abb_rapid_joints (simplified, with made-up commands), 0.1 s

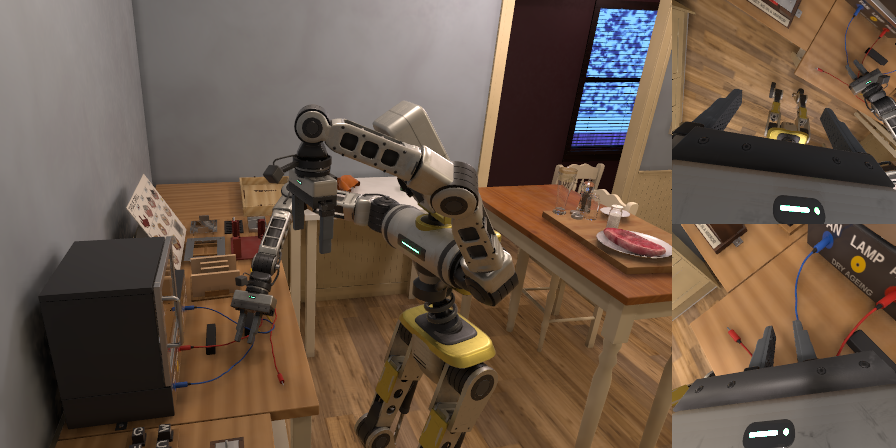R joints 96 55 -119 106 -101 21 9, 513 -153 83, 47 52 -71, 74 -67 0, 26. L joints 148 8 -135 48 -30 110 -154, 461 144 491, 0 0 -100, 0 -100 0, 110. Torso joints 447. Base. Camera 825 921 858, -44 -82 -37, -89 46 3
T_ROB_R: MoveAbsJ [95.9,54.7,-118.9,106.5,-100.8,21.5,9.3], v10, fine, tool0;
T_ROB_R: g_MoveTo 25.5;
T_ROB_L: MoveAbsJ [147.9,8.5,-135.5,47.9,-29.5,110.1,-153.7], v10, fine, tool0;
T_ROB_L: g_MoveTo 110.0;
Set_torso [446.9];
Set_base [0.0,0.0,0.0];

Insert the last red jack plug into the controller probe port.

T_ROB_R: MoveAbsJ [90.3,55.7,-111.8,105.0,-79.9,25.7,-21.1], v300, fine, tool0;
T_ROB_L: MoveAbsJ [147.7,8.2,-135.5,46.9,-29.5,110.8,-153.9], v40, fine, tool0;
Set_torso [444.6];
